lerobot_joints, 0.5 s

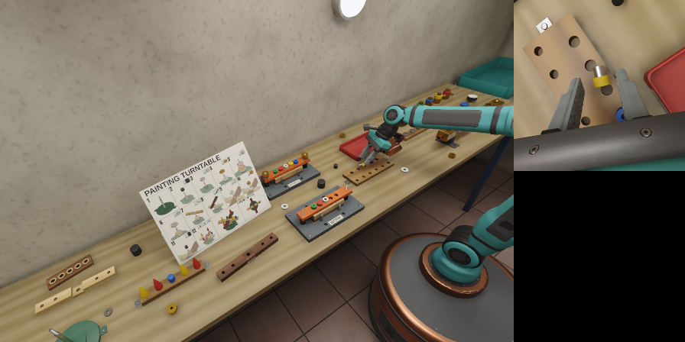R joints -61 -17 123 28 61 110, 209 452 63, -23 42 -88, 87 49 0, 37. Base. Camera -840 478 840, 69 34 -64, 36 -93 -11
{"j1.pos": -60.9, "j2.pos": -16.8, "j3.pos": 123.3, "j4.pos": 27.8, "j5.pos": 60.6, "j6.pos": 110.5, "grip.pos": 34, "forward.pos": 0.0, "left.pos": 0.0, "turn_left.pos": 0.0}

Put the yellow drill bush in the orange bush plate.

{"j1.pos": -61.2, "j2.pos": -16.1, "j3.pos": 125.6, "j4.pos": 28.5, "j5.pos": 57.8, "j6.pos": 109.1, "grip.pos": 34, "forward.pos": 0.0, "left.pos": 0.0, "turn_left.pos": 0.0}
